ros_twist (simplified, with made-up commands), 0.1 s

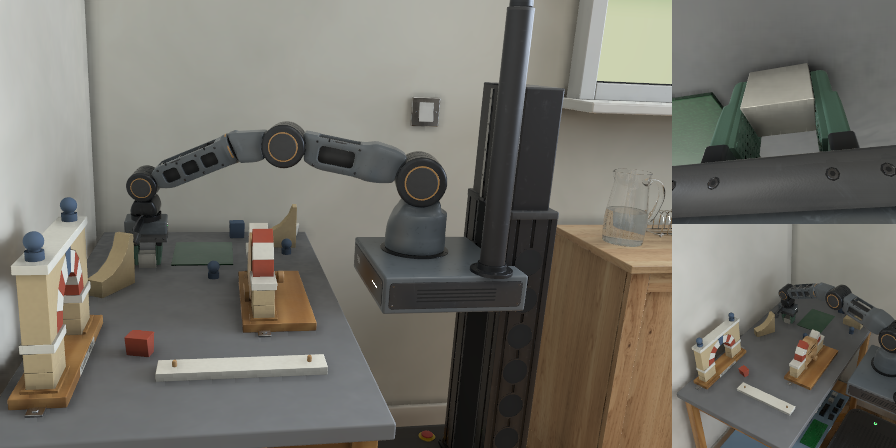R 677 -152 21, 0 -13 -99, 100 1 0, 40. Base. Camera 504 1375 510, -18 -95 -25, -98 17 5

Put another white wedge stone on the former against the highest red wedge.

twist: {linear: {x: -0.005, y: 0.009, z: 0.060}, angular: {x: 0.00, y: 0.00, z: 0.00}}
gripper: {position: 0.030}
cmd_vel: {linear: {x: 0.000, y: 0.000}, angular: {z: 0.00}}
